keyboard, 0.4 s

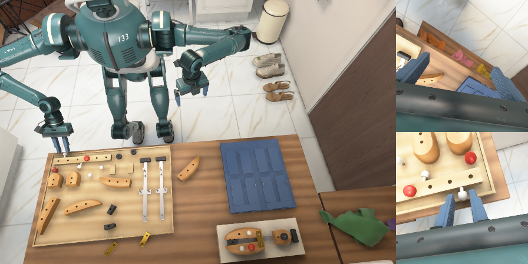R -589 950 403, 4 78 -63, -100 0 -7, 27. L -13 775 567, 0 100 1, 90 0 44, 110. Base. Camera 1756, 1 89 46, 100 -2 0

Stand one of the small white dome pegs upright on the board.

R> d1 f12 s11
